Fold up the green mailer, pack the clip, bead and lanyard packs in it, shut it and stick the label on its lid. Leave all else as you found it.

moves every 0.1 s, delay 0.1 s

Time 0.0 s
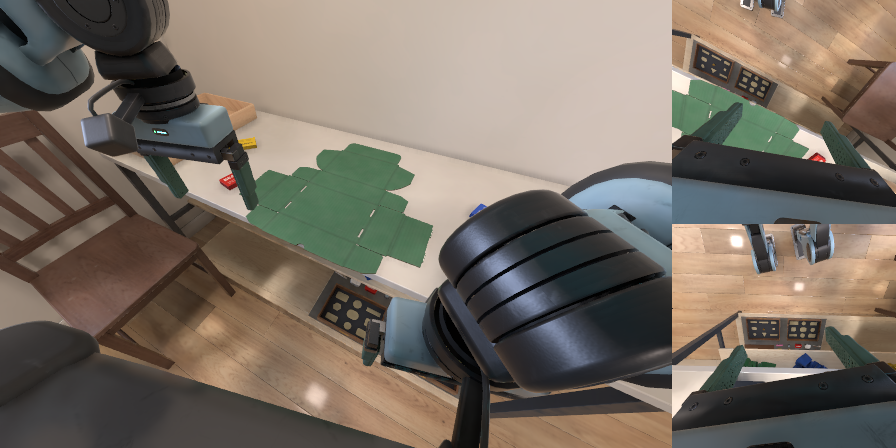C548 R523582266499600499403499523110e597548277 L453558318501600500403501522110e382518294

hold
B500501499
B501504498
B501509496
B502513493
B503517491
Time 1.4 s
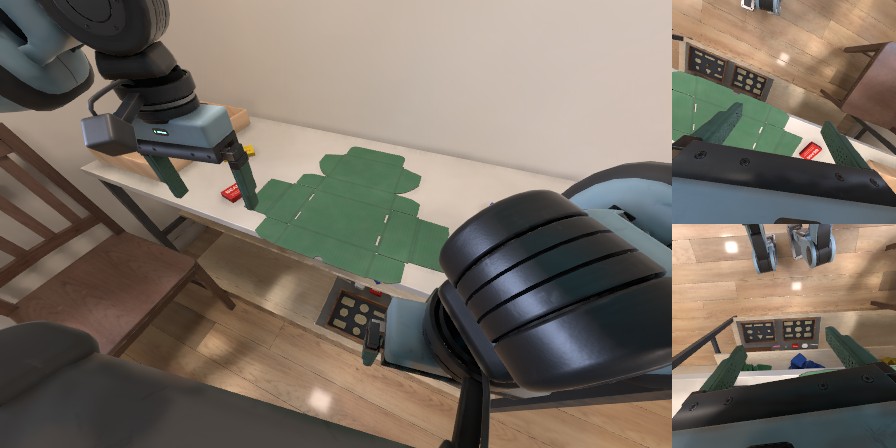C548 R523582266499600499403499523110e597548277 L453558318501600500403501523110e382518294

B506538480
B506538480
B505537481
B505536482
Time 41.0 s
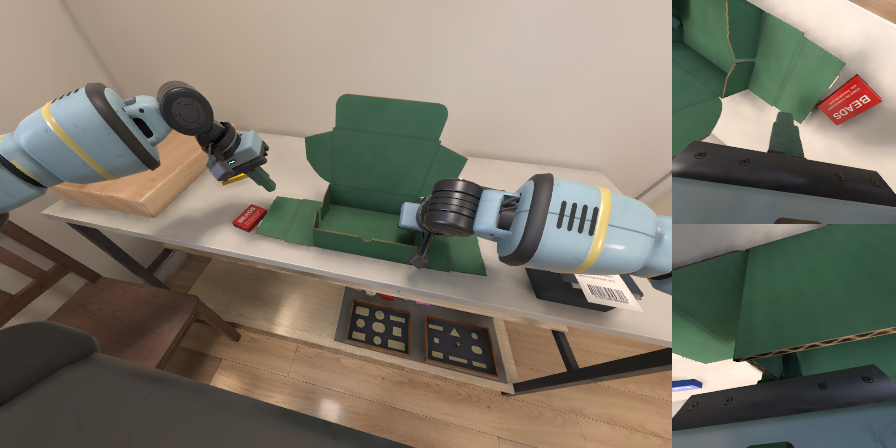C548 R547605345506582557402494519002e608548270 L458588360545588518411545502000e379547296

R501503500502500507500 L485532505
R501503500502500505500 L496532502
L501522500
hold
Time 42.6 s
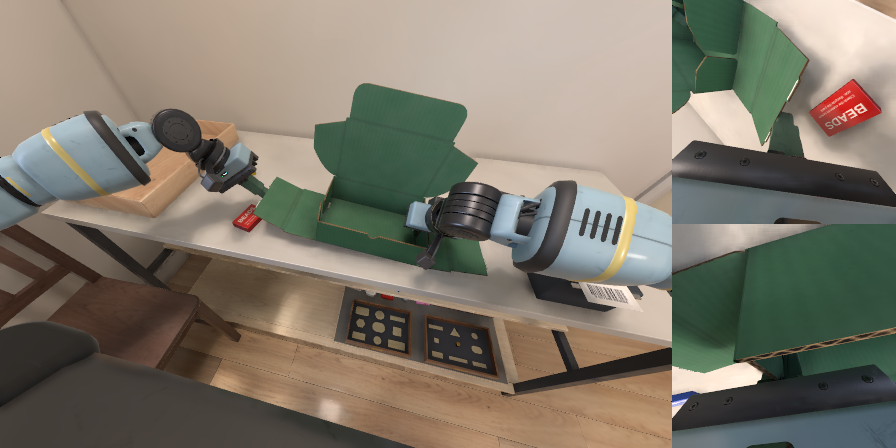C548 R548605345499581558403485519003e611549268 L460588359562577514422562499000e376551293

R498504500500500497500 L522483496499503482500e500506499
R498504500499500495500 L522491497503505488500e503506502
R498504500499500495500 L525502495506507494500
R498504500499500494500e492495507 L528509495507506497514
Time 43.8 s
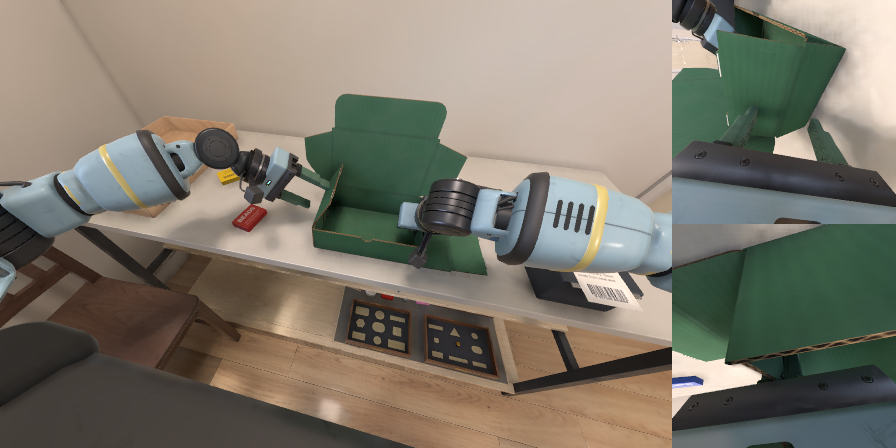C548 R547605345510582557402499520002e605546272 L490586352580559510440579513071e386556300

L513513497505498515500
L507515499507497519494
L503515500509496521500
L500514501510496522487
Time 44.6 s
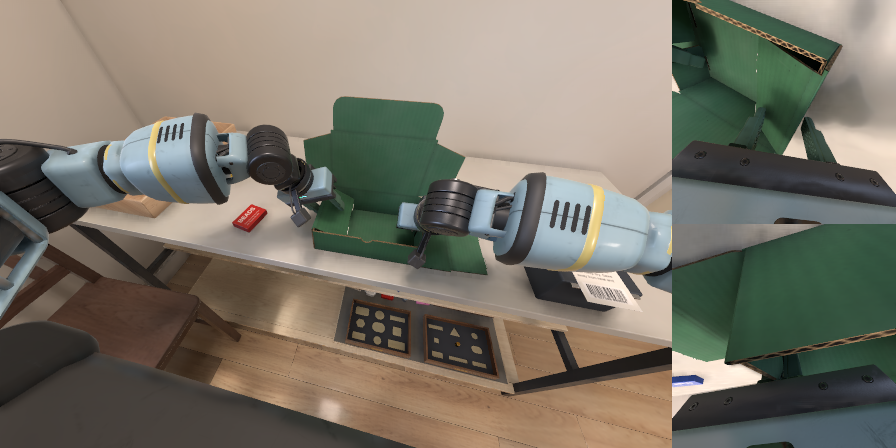C548 R547606345511582556402500520002e605546273 L496596351539585535408534519047e403544311

L497513501509498516500e521494508
L497513501510499515490
L496509502510499514500
L494504502509499512482
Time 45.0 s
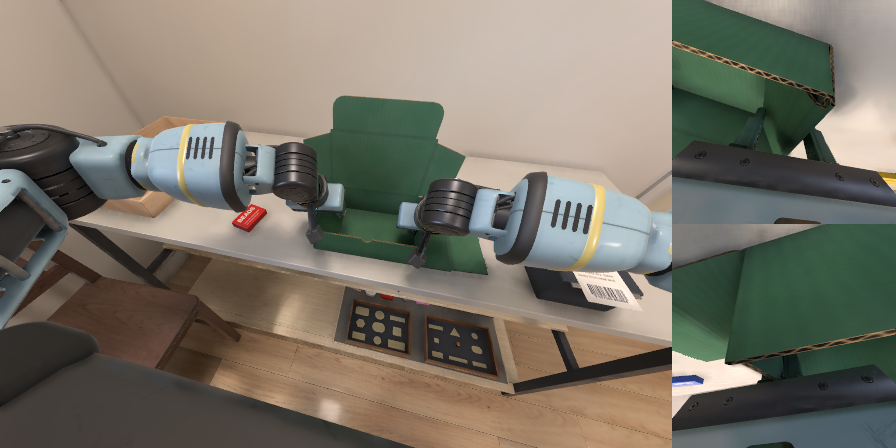C548 R547605345511582556402500520002e605546273 L495601351518586548403509520038e411542314

L493501502507500510500
L493500502505500509490
L492500503503500509490
R501504499 L491502503502499509490
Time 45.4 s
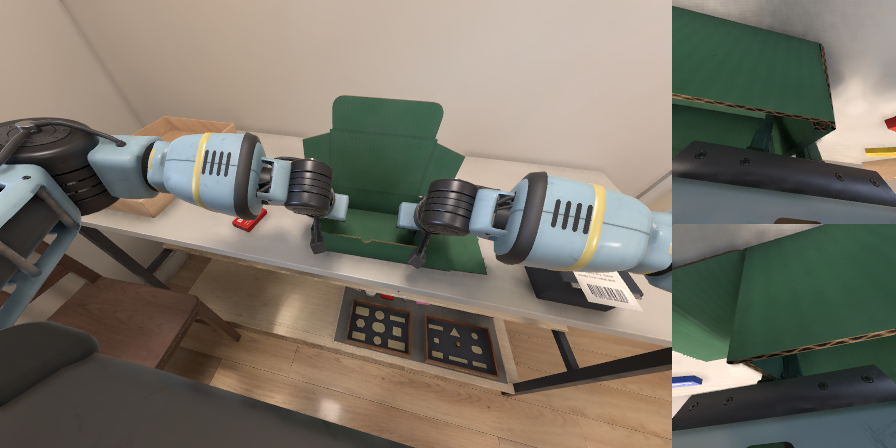C548 R547605345511582557402499519002e605546272 L493601352509583555402496521025e414541314

L492503503501499508490
L493502503501499506490
L496505502500499505492
L497507501
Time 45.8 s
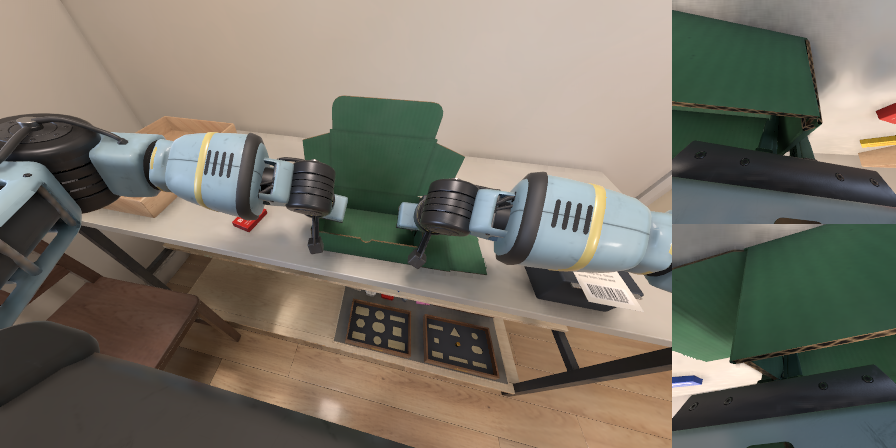C548 R547605345511582556402500519002e605546273 L491600352503582557403489521015e415540315

L497511501
R501504499500500500510 L497515501
L497520501e508505502
L497523501
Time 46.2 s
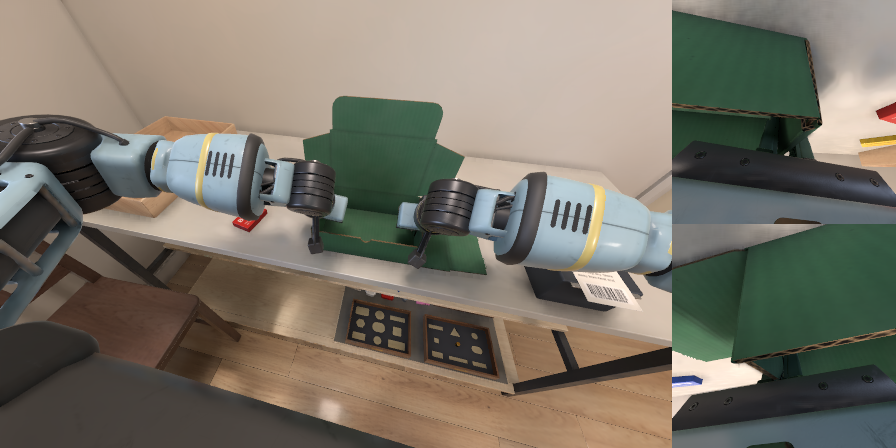C548 R547605345511582556402500519008e605546273 L491601353503582557403489521014e415541315

L497523501
L497522500
hold
L497520500499499505510
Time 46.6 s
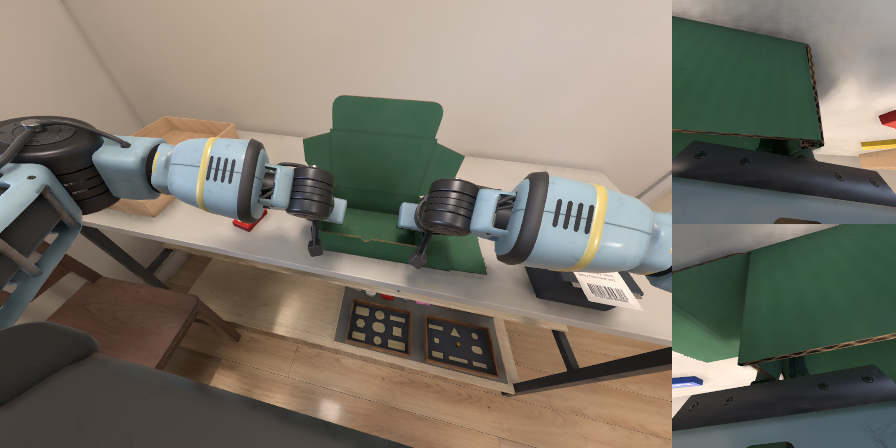C548 R547605345511582556402500519012e605546273 L491602353504581558403490521014e414541315

L497521500499499505504
L497523500
L498521501
L499522501
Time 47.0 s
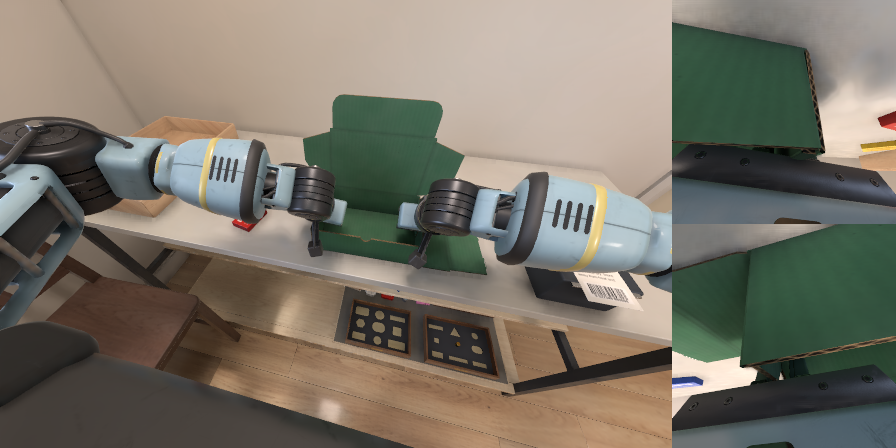C548 R547605345511582556402500519012e605546273 L490604353503583556403489521019e415541315

L499522502
L499521502
L499515502
L499509502
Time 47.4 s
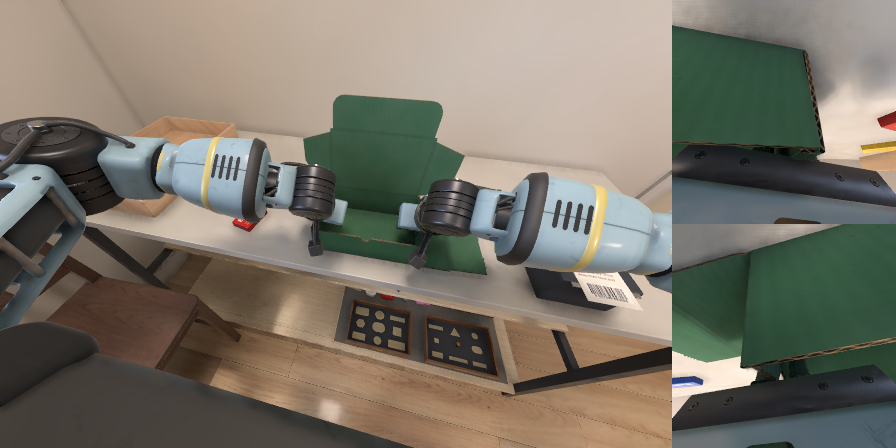C548 R547605345511582556402500519012e605546273 L491604352502584555403488521019e415541315

L499501503
L499495503
L499495503
L500497502
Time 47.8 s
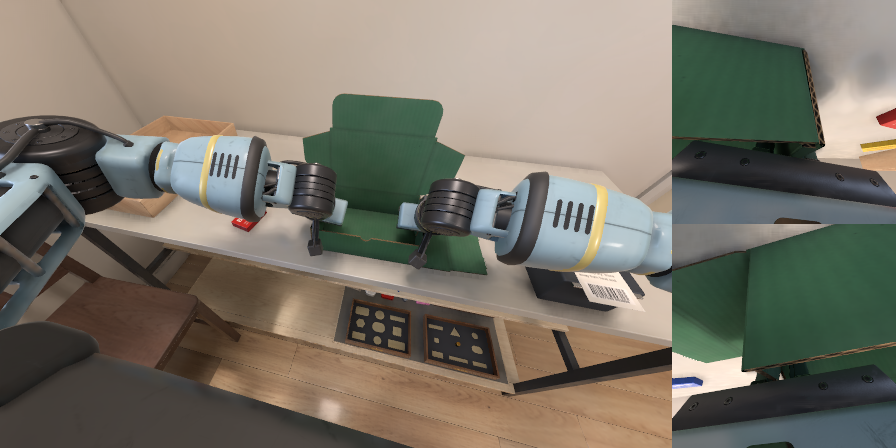C548 R547605344511582556402500519012e605546272 L490602352501583556403487521018e415541314

R500501500
hold
hold
hold
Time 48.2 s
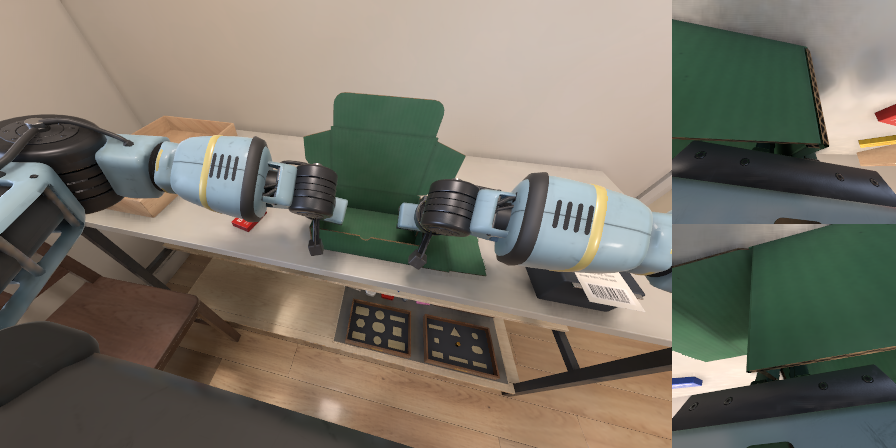C548 R547605345511582556402500519012e605546272 L490602352501582557403487520019e415541315

L500500499
L500499498
hold
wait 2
R500501500500501500518 L500500500499500497500e497498499
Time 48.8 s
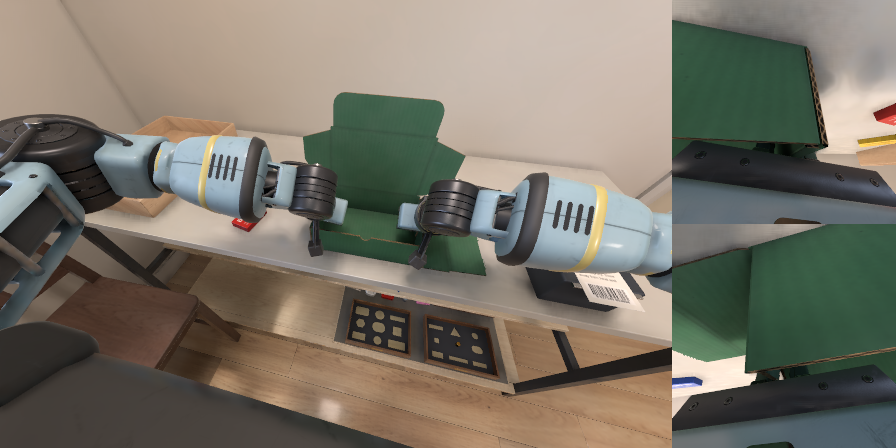C548 R547605344511582556402500519012e605546272 L490602352501582557403487520018e415541315

R500497499 L500500500498500493491
R498478493 L501500500498500491482
R498457486500500500472e507476495 L501501500498500491500
R504451482497501504500e514473489 L499502500
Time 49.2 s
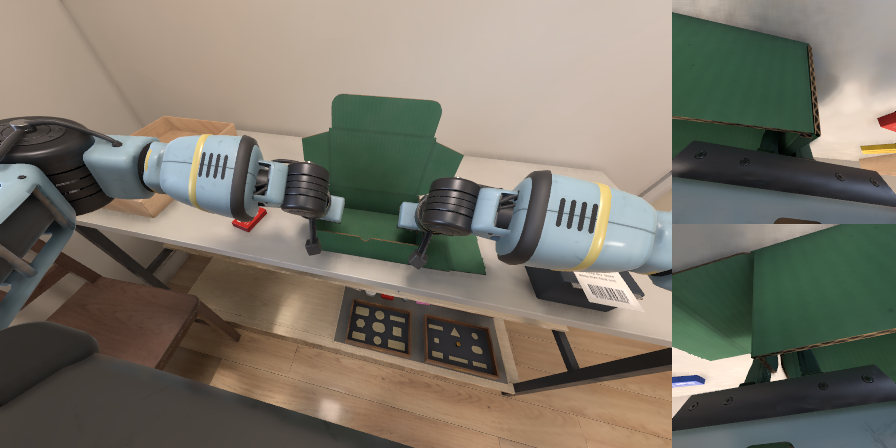C548 R546599342511582556402500520030e606541271 L491601352510583555402498521010e410542313

R512458482492502510500e521479482
R526470483487503518500
R537478486485504523500 L500500500500500500500
R548486491486504523500 L499501500499500496500
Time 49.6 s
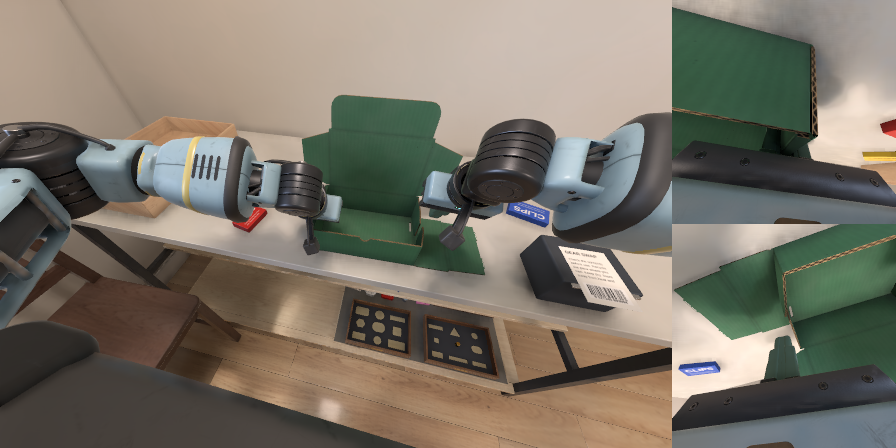C548 R552584336500588547404488523000e614537264 L491602352512583555402500521009e410542313

R554491496489504521500 L499500500498500491500
R555506496494503517500 L498500501498500489500
R550522496498503513500e521515467 L497500501498500489500
R535535497499502508500 L498501500498500491500
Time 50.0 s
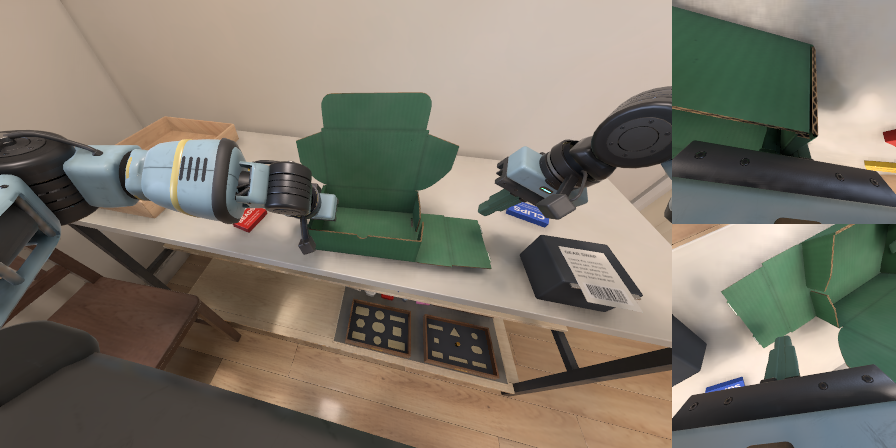C548 R577583333472590533414462533000e629543245 L490602352522582553403513520009e402545311

R517539499 L499501500498500494500
R505527500 L499501501499500497500
R502510500500501500500
hold
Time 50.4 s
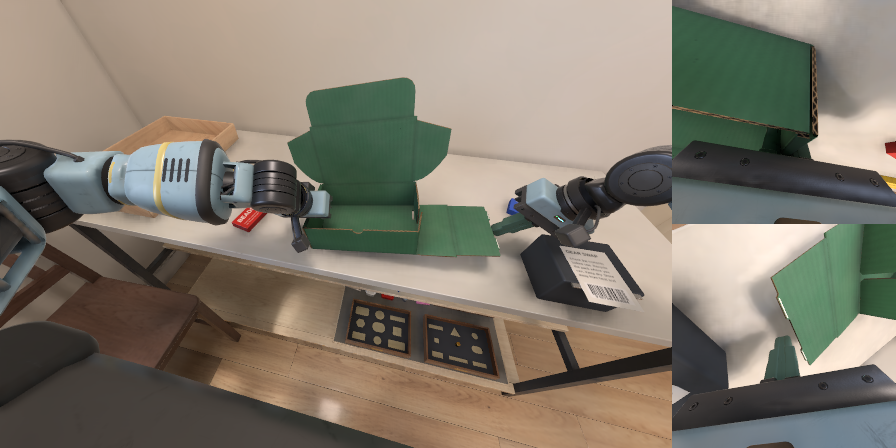C548 R584595332468589533416458534000e631547242 L489602352528581551404520520009e400546309

hold
hold
hold
R491498501500500501500
R483493502501500503500
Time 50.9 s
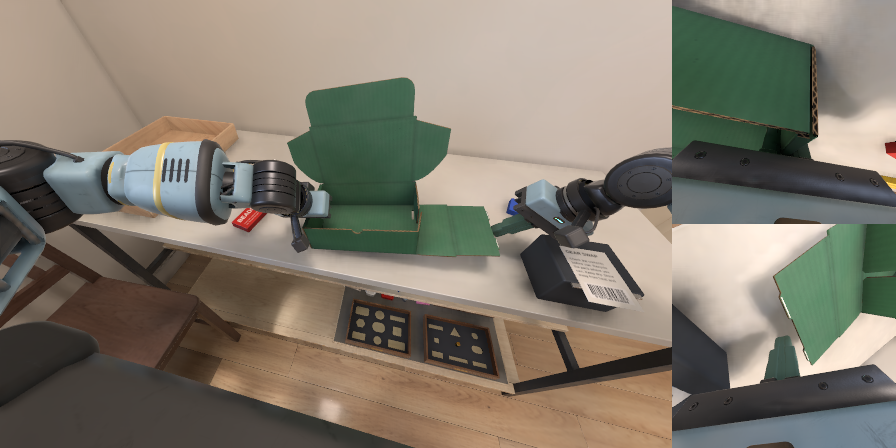C548 R584595332468589533417457535000e631547242 L489602352528581551404520520009e400546309

R480480503502500510500
R479468503504499518500
R475469504505499524500 L503501499500500500500
R476476505506499524500e502508494 L503501499500500501500
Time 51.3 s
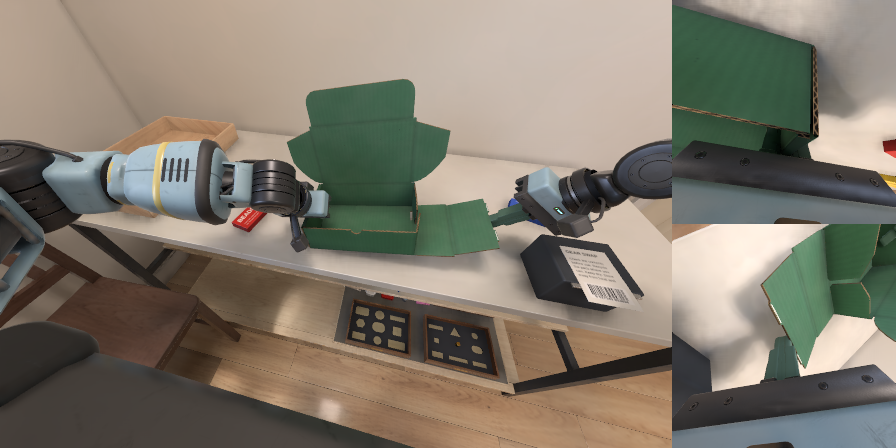C548 R577587333456582536423445533000e631547242 L489602352527581552404520520009e400546309

R479486505507497518500 L503501500501500504500
R480495505508494511500 L503500500501500506500
R476506505508493505500 L503501499501500508500
R474513506508494502514 L503501499501500508500
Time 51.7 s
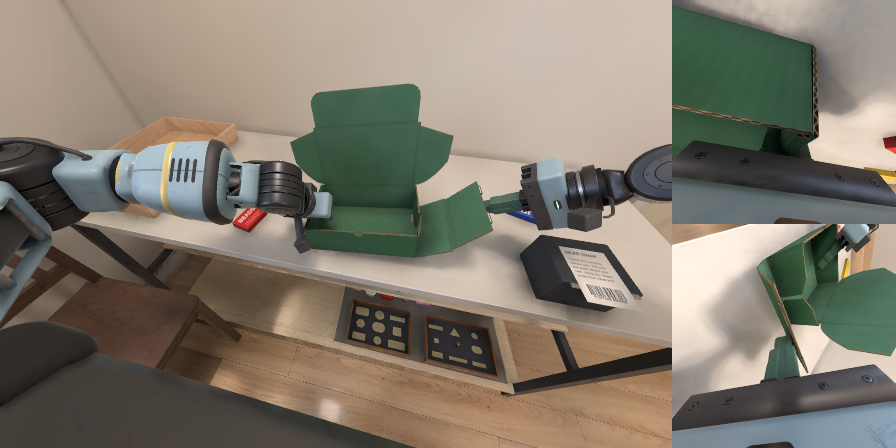C548 R567581335435564540440424523000e631552241 L490602352523582553403514520009e402545311

R475518505506496502500 L503501499501500508500
R478519504504498503539 L503500500501500508500e514494505
R478510505 L502500500
R475500505500500500538 L501500500500500501500
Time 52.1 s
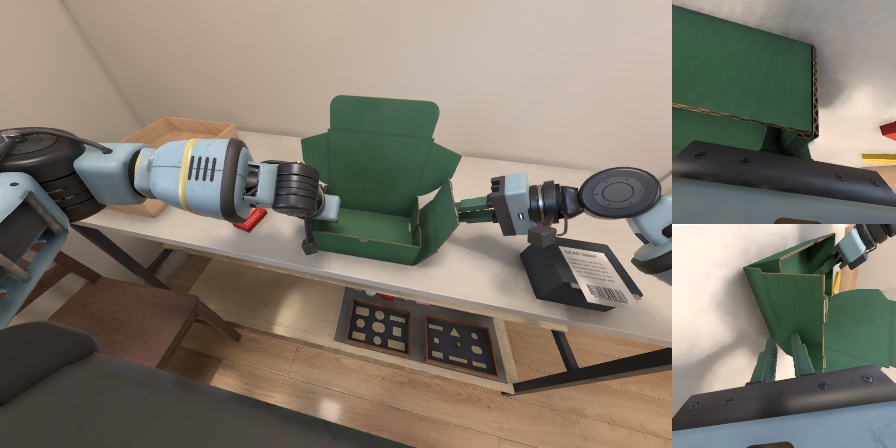C548 R557587337430558542442420513028e628558244 L490602352512583555402501520009e409543313

R472497506499500498500e491493518
R471500506499500497516e490491519
R476504506500501494500
R482508504499502489500
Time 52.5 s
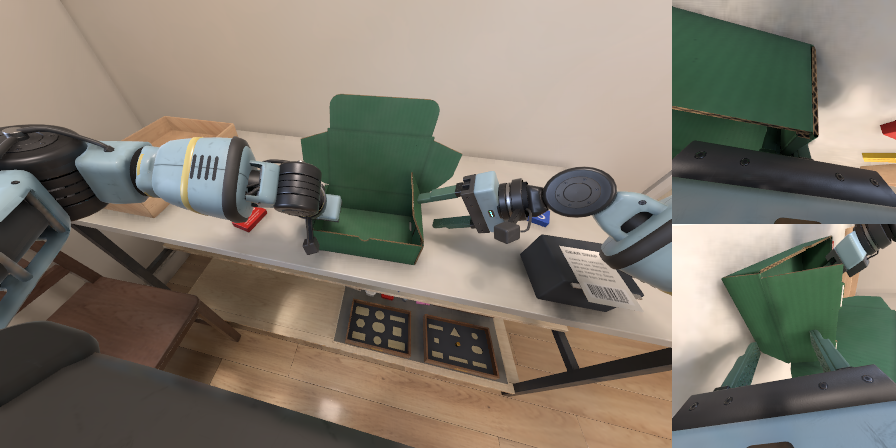C548 R545587339431559541440421513071e624556251 L490602352512583555402501520009e409543313

R488513502499502484500
R493515501499503480494
R497515501499504478500
R499514501500504477490
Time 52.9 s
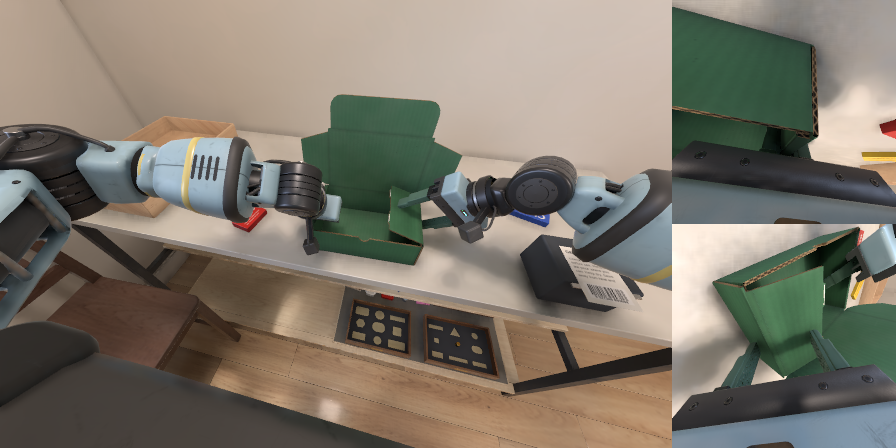C548 R540592340446573542425436516066e620551258 L490602352511583555402500520009e409543313

R501514501502504477500
R501514501502503479489
R503514500502503480500e484489515
R502514499502502481503e483490515
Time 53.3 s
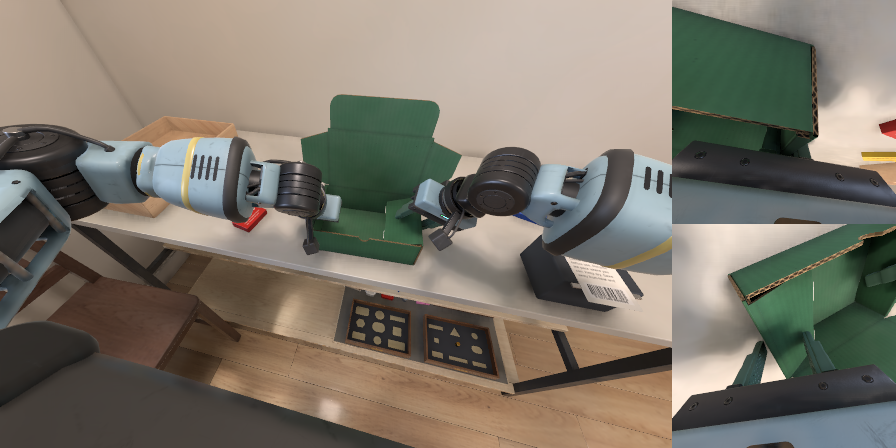C548 R540596341476585546409464519047e613544266 L490602352511583555402500520009e409543313

R503516500502502482500
R503514500503502483490
R505509500504501484500
R506504499504501485476
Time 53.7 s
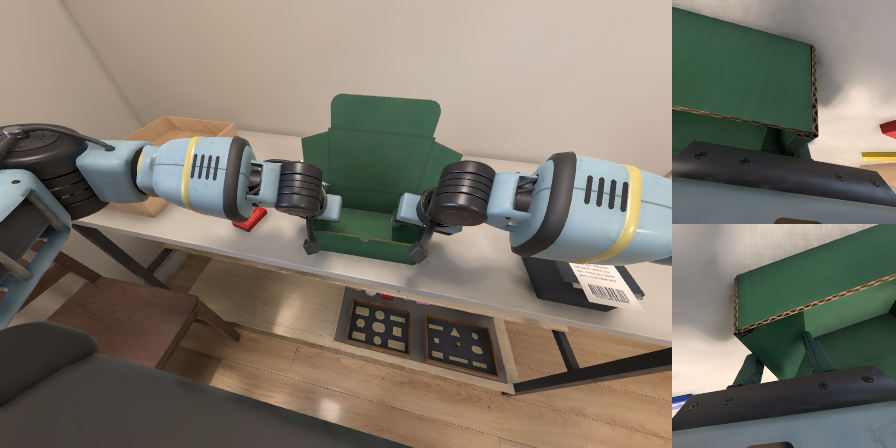C548 R541601340500586550403488521050e606541272 L491602352511583555402500520009e410543313

R507501499502500488500
R505499499501500490490
R507500499500501491490
R509502498498501491490
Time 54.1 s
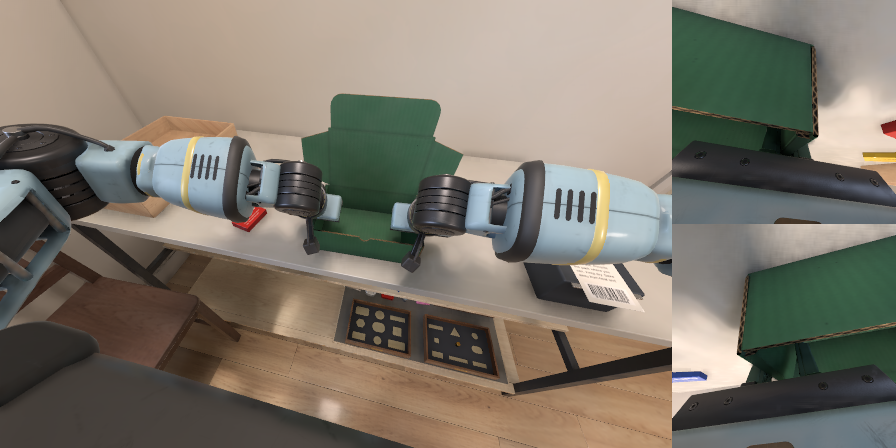C548 R543602340514583554402504520027e602539274 L491602352512583555402501521009e409543313

R509503499498501491490
R508504499498502492490
R505505499498502494490 L499500500500500501500
R504507500498502495490e493497504
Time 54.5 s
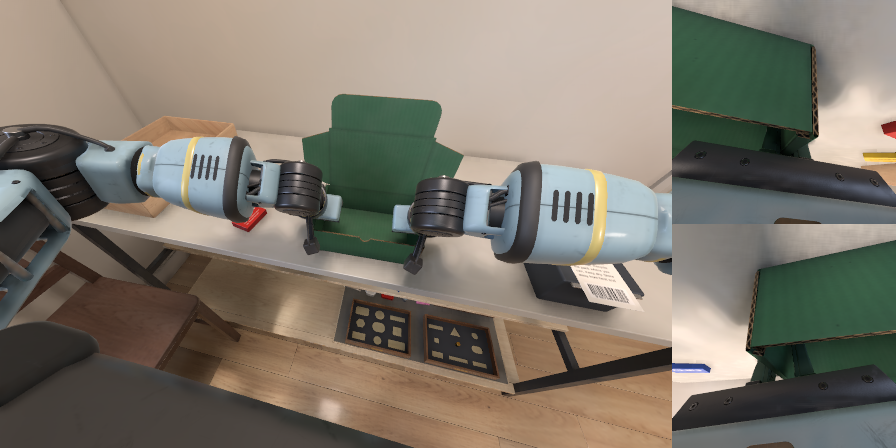C548 R544602339518582554402509519020e601539275 L491602352512583555402501520009e409543313

R503511500498501496492
R502514500
R502519500
R502523500
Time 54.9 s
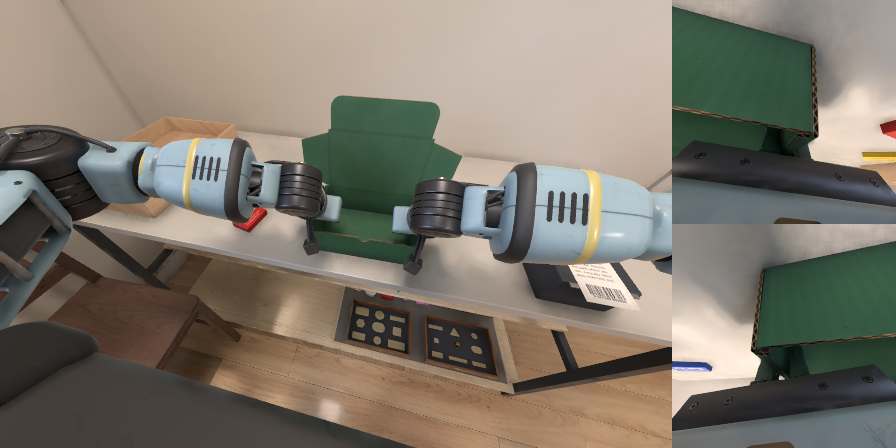C548 R545602340519582554402510519013e601539275 L490602352512583555402500520009e410543314

R502524500
R502523500
R502521499497502495500
R502519499497503495510
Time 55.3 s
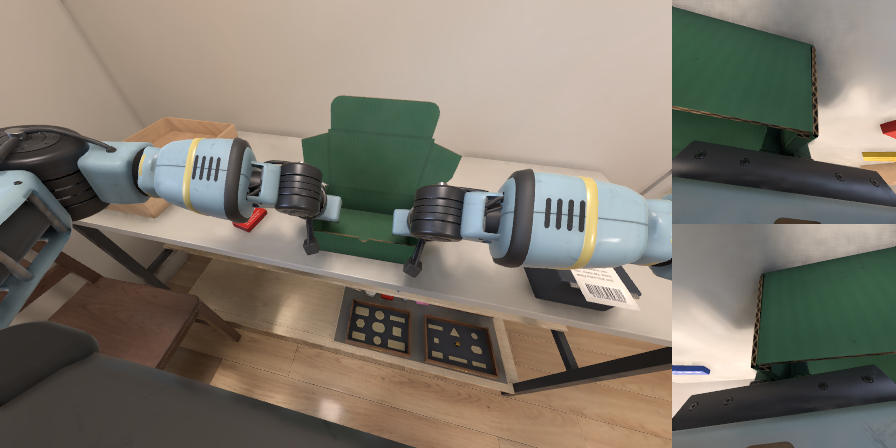C548 R545604340518582555402509519014e602540275 L490602352512583555402500520009e409543314

R502521499497502495505
R502520500
R501520501500502496500
R501521501
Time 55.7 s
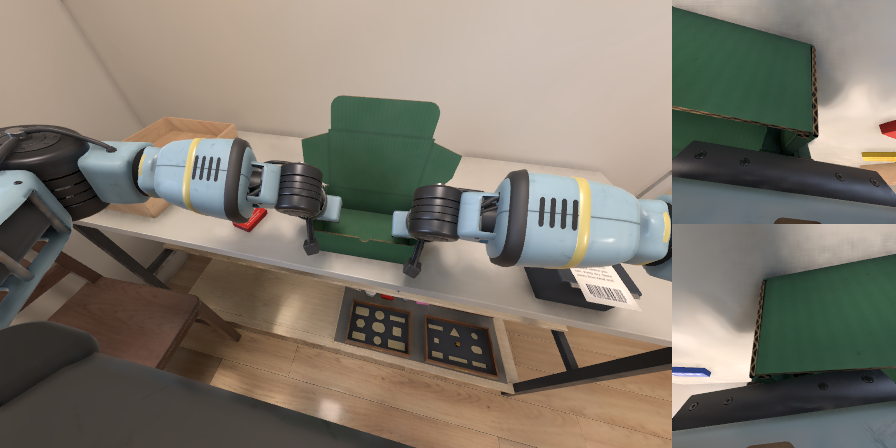C548 R545606340520583552402511519019e601541276 L490602352511583555402500520009e410543314

hold
R501520502
R501514502
R501507502
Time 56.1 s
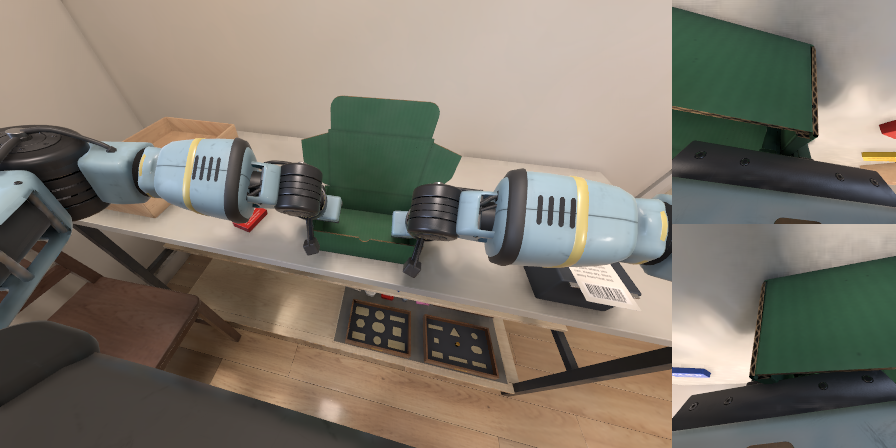C548 R545606340520584551402512518019e601541276 L490602352511583555402500520009e410543314

R501500502
R501494502e495494503
R501494502
hold
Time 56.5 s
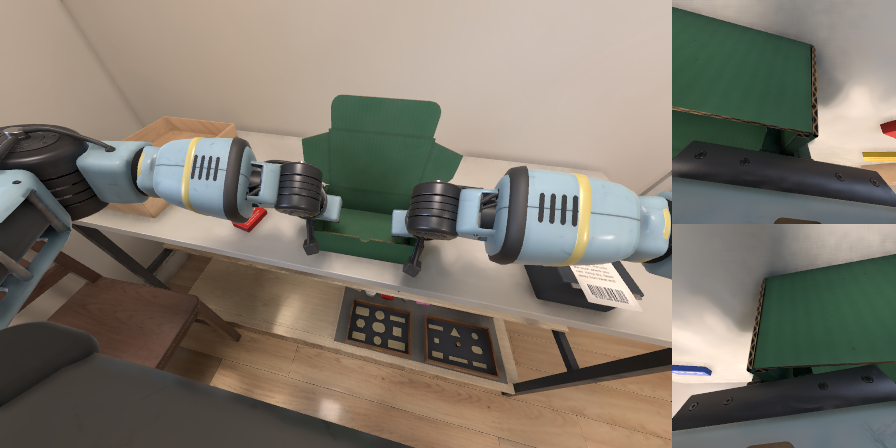C548 R545605339521583551403513519018e600539275 L491602352512583555402500520009e409543313

hold
hold
hold
hold
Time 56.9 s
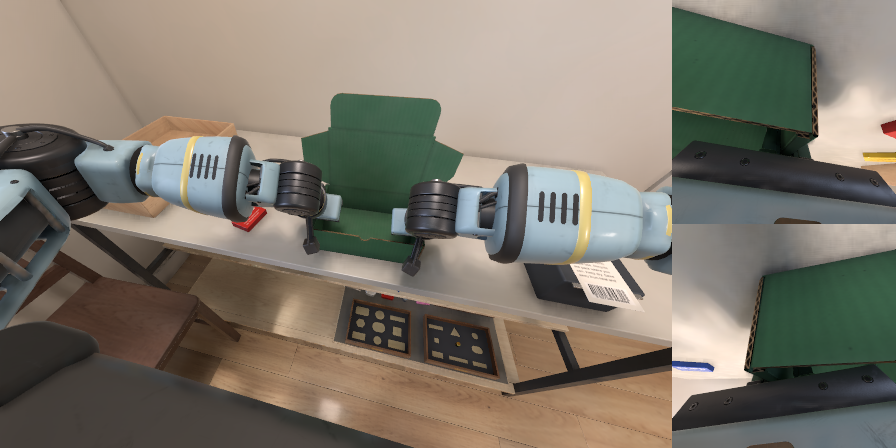C548 R546604339523582552403514520019e600538276 L491602352512583555402501520009e409543313

L499501500
hold
L499501500
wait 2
R500483500500500500516
R500466499
R500455498e502475496
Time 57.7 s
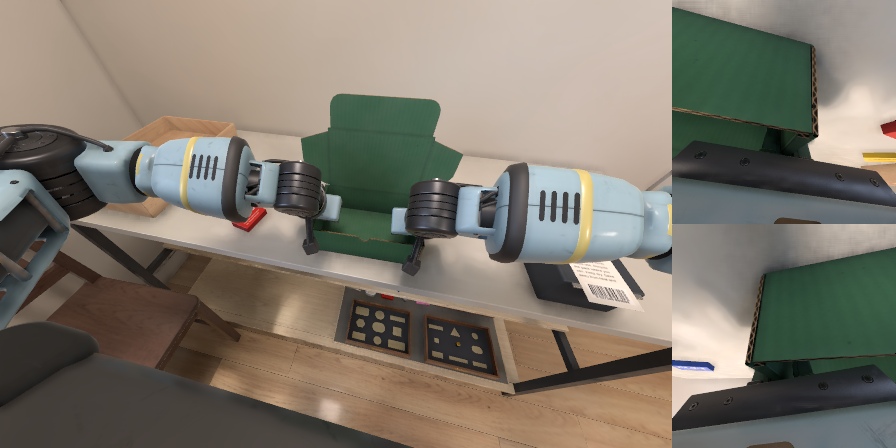C548 R545601339523582553403514520018e600537275 L490602352512583555402501520009e409543313

R499453498499497499518e502471494
R496453501497485493500
R493456505495471488500
R489454507494464485500
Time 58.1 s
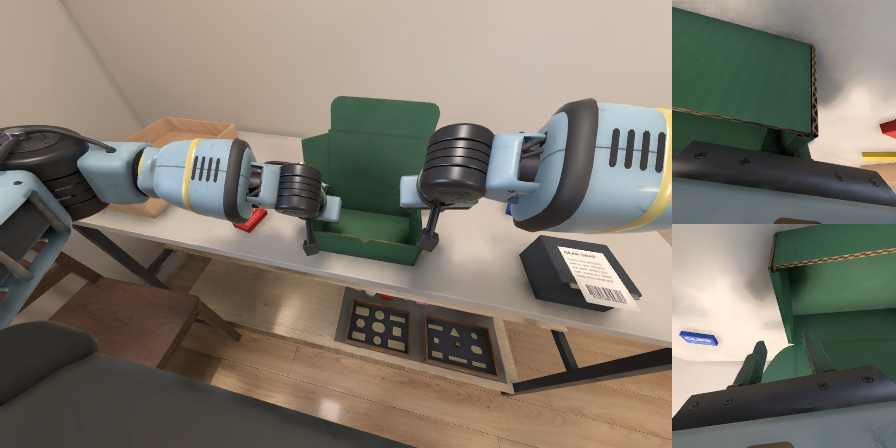C548 R544580340520582554402521505050e601524273 L490603352512583555402500520009e409543313

R486447507494462484500
R482444508494462484500e489469495
R481444511494463484500
R483449516494464485500
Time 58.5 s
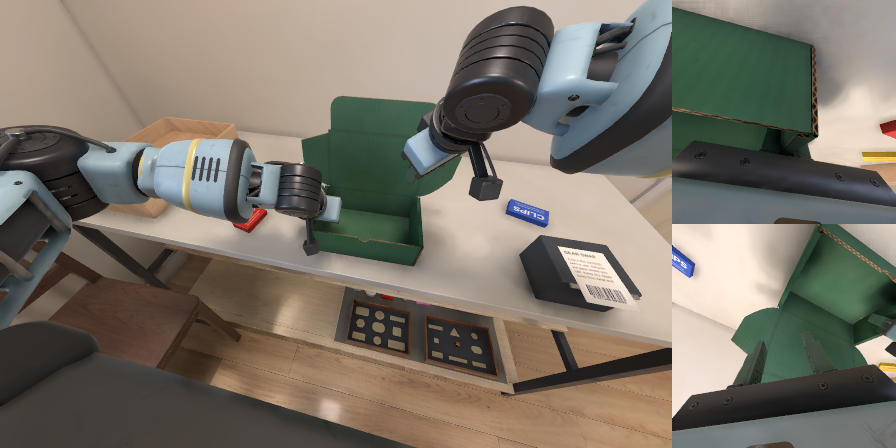C548 R539559343510583555418538457050e599514271 L490602352512583555402500520009e409543313

R486454522494464485500
R490463529494465486500 L499502499
R494471534495467487500 L499504497
R497489528497475490496 L499505496
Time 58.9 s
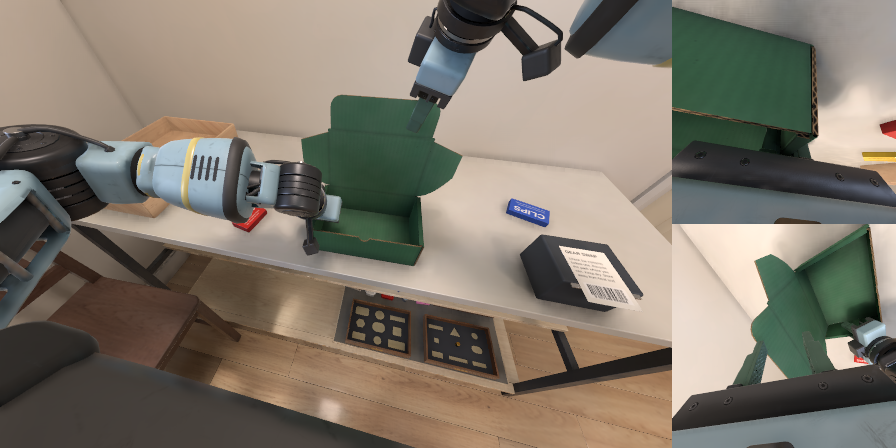C548 R533537354500587548466546418050e585507275 L490602352512583555402500520009e409543313

R497514514499488495500e491506506
R498530505499497498478 L499505498
R498530503498500500500
R499523505496501501468
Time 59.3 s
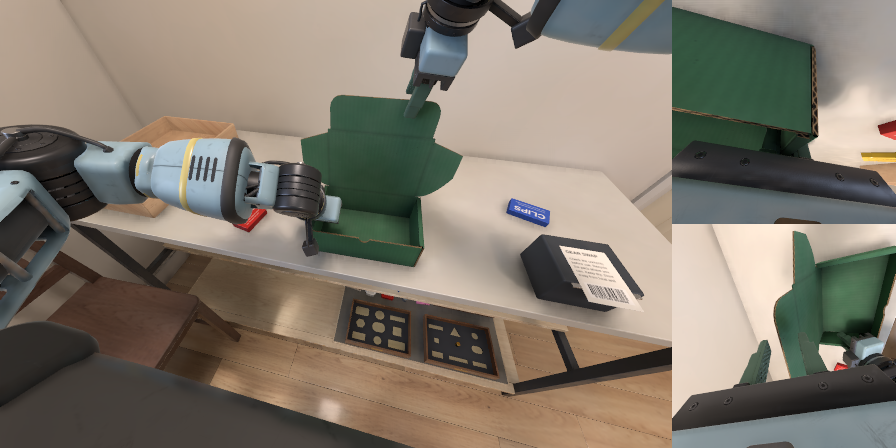C548 R531541359498589546484545412032e582510277 L490602351512583555402500520009e409543313

R500515505494501501500
R501513509500500499500
R503511515514500497500
R504515519525500495500e522504494
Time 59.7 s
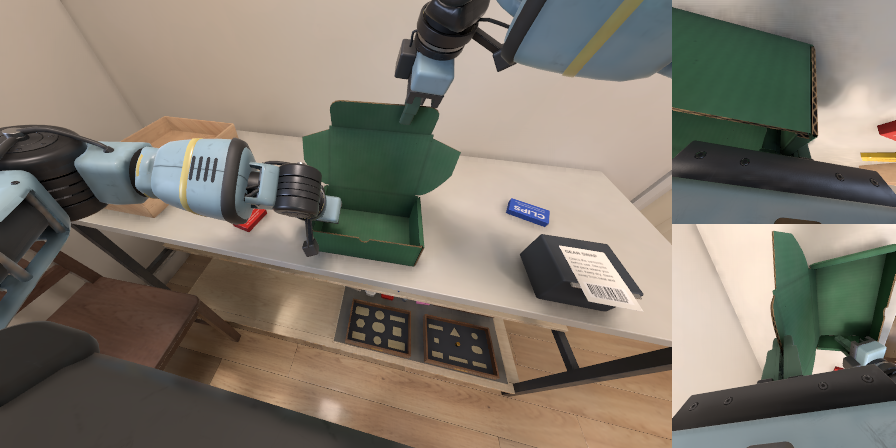C548 R531548362497591542483541411002e580513279 L490602351511583555402500520009e409543313

R504518521529500494500e521505494
R504520521529500494500
R505521520529500494500
R505522519528501494500
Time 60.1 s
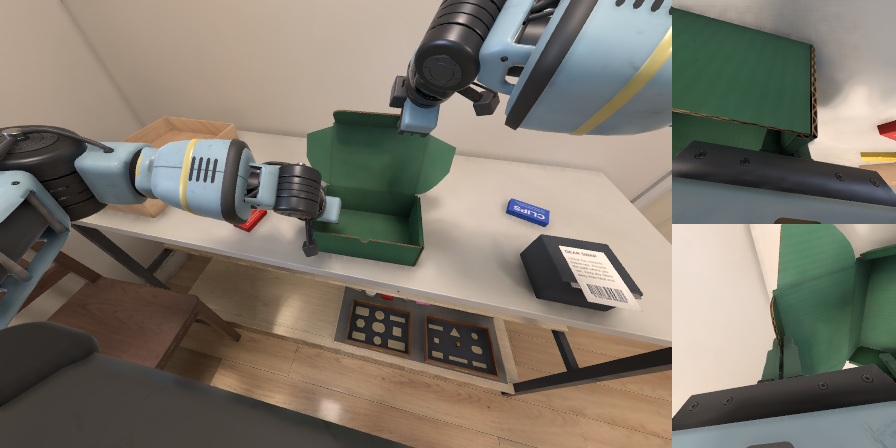C548 R533554371504561579488579439002e590518277 L490602351512582555402500520009e409543313

R505522518527501495500
R504521517525500495500
R504519515523500495500
R503513510517501497500
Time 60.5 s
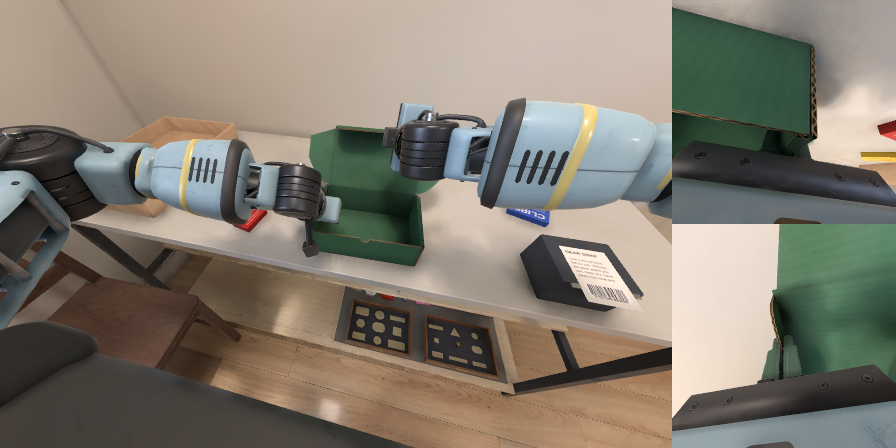C548 R534562376507530595494595470002e591528279 L490602351512582556402501520009e409543313

R503507506509501498500
R501494495499501500500
R498477479489501502500e508469492 Le501502500
R495469464484501503500e511457487
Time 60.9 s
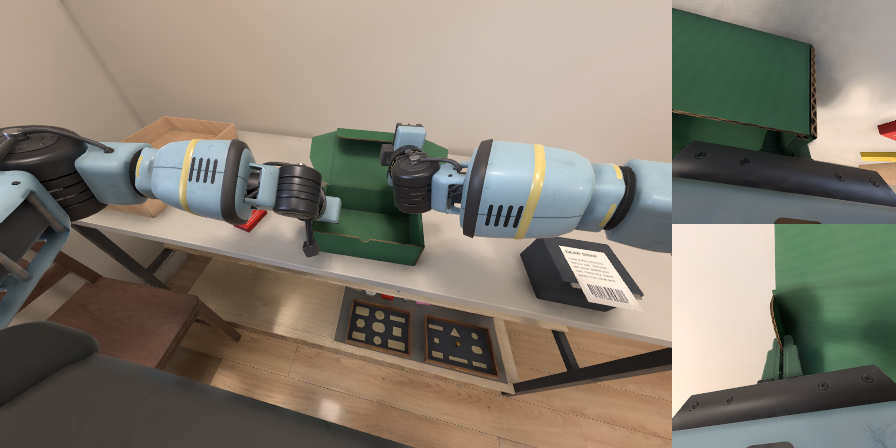C548 R534565378507517598497599483002e591534280 L490602351512582556402501520009e409543313

R493471457484500503500e510462486
R492480454489500502500e511475487
R491489452495500501500e511484489
R491500452503500500500e507494494
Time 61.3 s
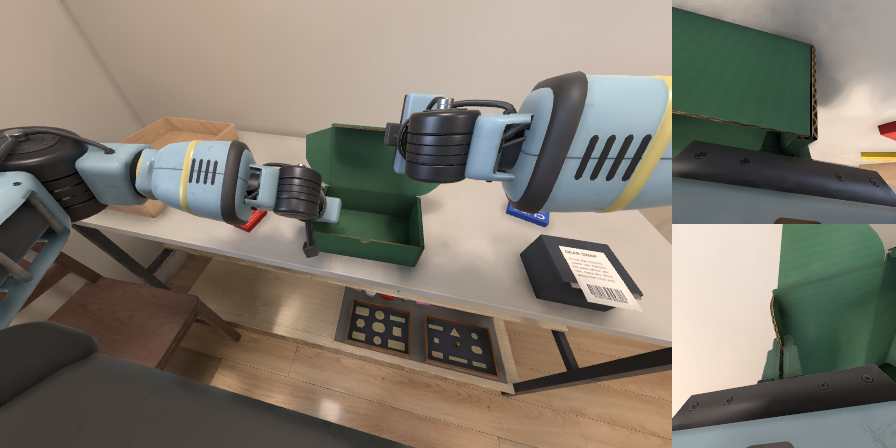C548 R531553360507538592493593463002e595519275 L490602351512582556402501520009e409543313

R492510453510500498500e504502499
R494511460510499498500
R497505472501499500500
R499495479494499501522
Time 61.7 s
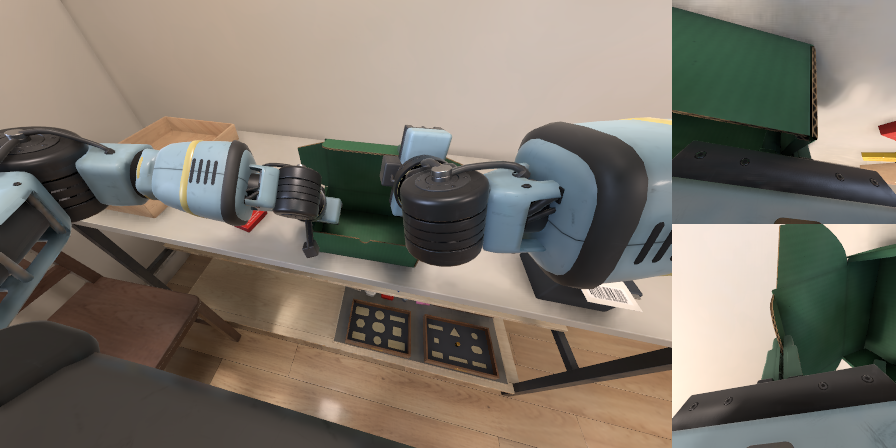C548 R527554341508526596495597475002e596519274 L490602351512582556402501520009e409543313

R501485479491499502500
R501482481493499502500
R501486489497499501500
hold
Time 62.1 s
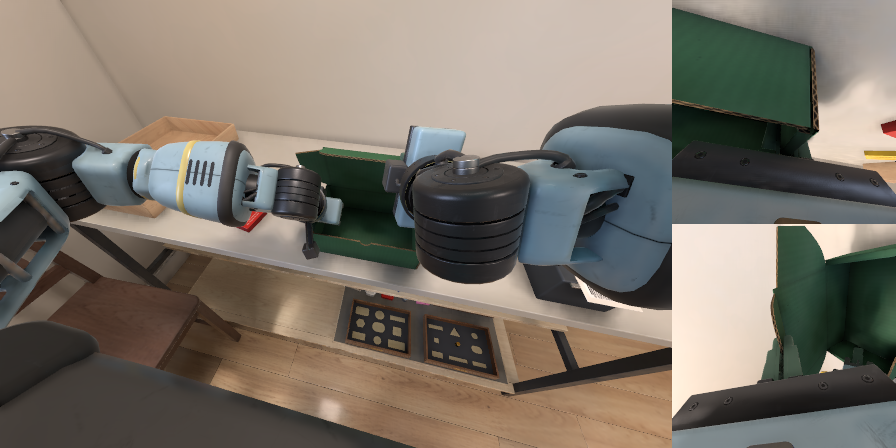C548 R526551332508538592493592462002e598515272 L491601350514581556403501522010e409543313

hold
hold
hold
hold
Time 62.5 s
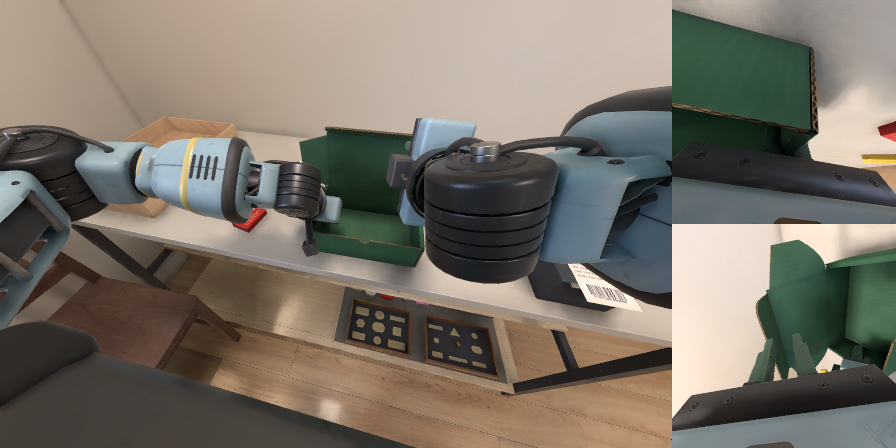C548 R527550332507537592493593463024e598514271 L490602351512584553402501520009e409543313

hold
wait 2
R523511502497501502540e521505487 L498486501502500501525e500490499
R547521503493502504540e542512474 L498468501e497480499
R559524503491502506540e549518466 L501452500e495475498
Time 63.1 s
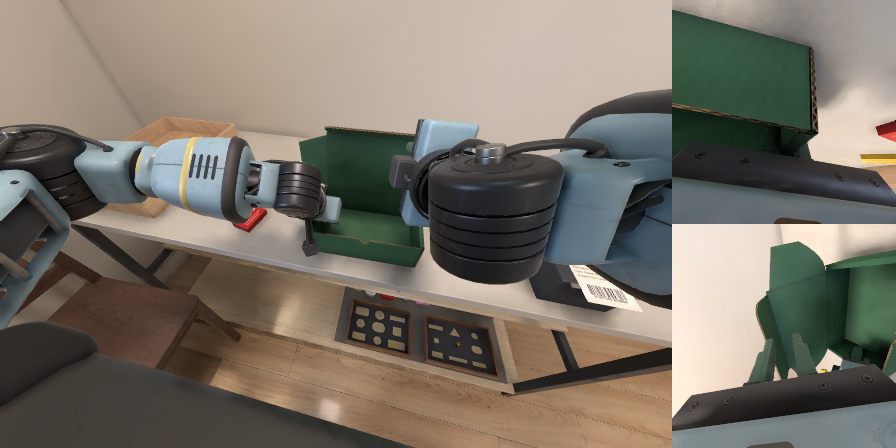C548 R530551332507539592492592462027e602514269 L490601350511584553402500520013e409541313

R558524505490502506538e545518463 L497453496501500500540e492477494
R556525507489502506500e538517463 L475471491498502500540e473485488
R555524509488502507500e532516464 L451491487496503501500e452496479
R554524510487503508500e526513467 L440504485494505502500e444504470
